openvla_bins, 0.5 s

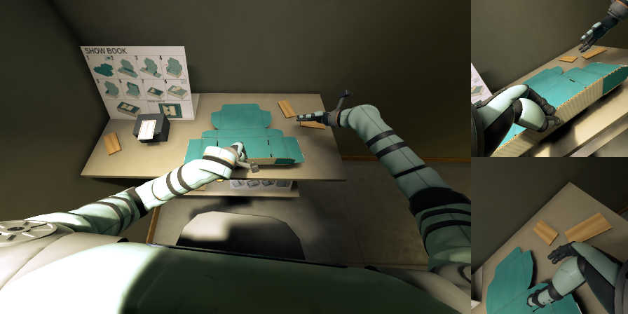R 263 -162 641, -94 -4 33, 33 -19 93, 70, tips 12 -2 105, 18 80 105, 3 81 106. L 32 10 553, 35 46 82, 0 87 -49, 0, tips 13 -32 105, 18 -42 105, 4 -43 105. Base. Head 6 56. Camera 602, -1 -47 -88

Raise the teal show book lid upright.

117 124 169 127 128 130 220 128 128 128 128 128 128 128 128 128 130 113 111 111 132 136 0 128 128 128 128 128 128 128 128 128 128 128 128 128 128
